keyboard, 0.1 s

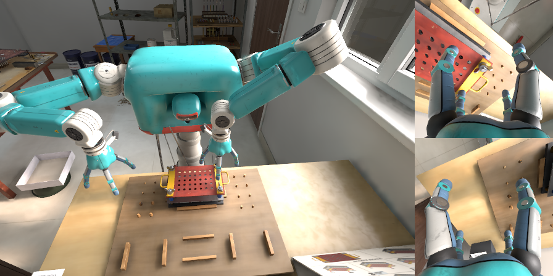R -318 528 393, 0 100 1, 52 1 -85, 126, tips 0 -73 123, 73 0 123, 0 73 123, -73 0 123. L 46 547 469, 0 100 0, 8 0 100, 121, tips 0 69 125, 63 0 126, 0 -66 126, -65 0 126. Base. Camera 671, 0 67 74, 100 -1 0

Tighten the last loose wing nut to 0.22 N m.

L> d19 r4 s3 q2 z5 thumb 0 -1 0
